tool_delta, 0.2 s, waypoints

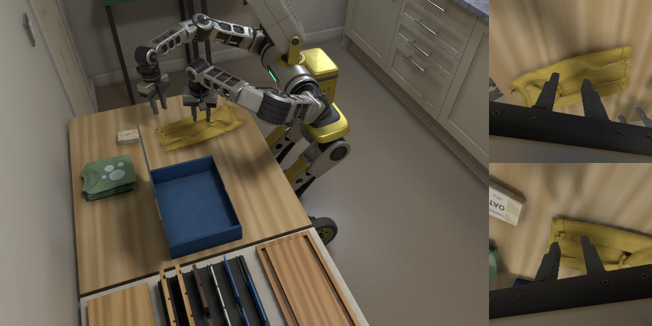R -335 954 1223, 8 99 -12, 58 5 81, 33. L -171 926 1131, -6 99 10, -100 -6 5, 35. Base. Camera 1052, -2 71 70, 100 2 0

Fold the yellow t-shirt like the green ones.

R498497509500499512503 L507526515499499485500 B500500500
